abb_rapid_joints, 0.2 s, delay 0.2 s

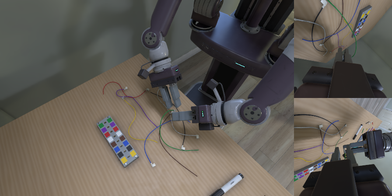R joints -3 22 23 93 74 44 111, 530 -15 918, 30 68 -67, -35 73 59, 23. L joints 0 24 31 85 82 48 -8, 554 22 905, 34 -73 -58, 67 -24 70, 9. Torso joints 591. Camera 811 126 1423, -40 -37 -84, -67 74 -1
T_ROB_R: MoveAbsJ [-3.1,22.2,22.9,93.5,73.9,43.7,111.0], vmax, fine, tool0;
T_ROB_R: g_MoveTo 23.1;
T_ROB_L: MoveAbsJ [-0.5,23.9,31.4,84.7,81.7,47.7,-8.3], vmax, fine, tool0;
T_ROB_L: g_MoveTo 9.0;
Set_torso [591.0];

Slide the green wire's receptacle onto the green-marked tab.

T_ROB_R: MoveAbsJ [-4.4,23.6,23.5,92.4,75.7,42.6,110.0], vmax, fine, tool0;
T_ROB_L: MoveAbsJ [-0.5,23.9,31.4,84.6,81.7,47.6,-8.3], vmax, fine, tool0;
T_ROB_L: g_MoveTo 8.2;
